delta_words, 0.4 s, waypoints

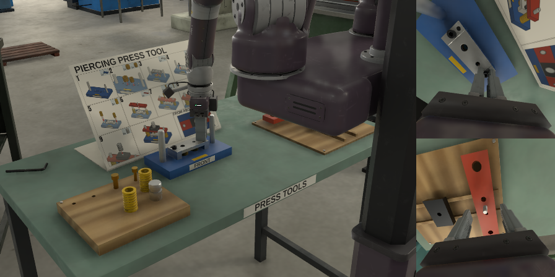R 269 552 1502, 0 100 0, -62 0 78, 64. L -29 559 1242, 0 100 -1, 11 1 99, 12. Base. Camera 594, -1 42 91, 100 2 0

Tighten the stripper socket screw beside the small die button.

R right 0 L away 1 cw 16 close 12 B500500500
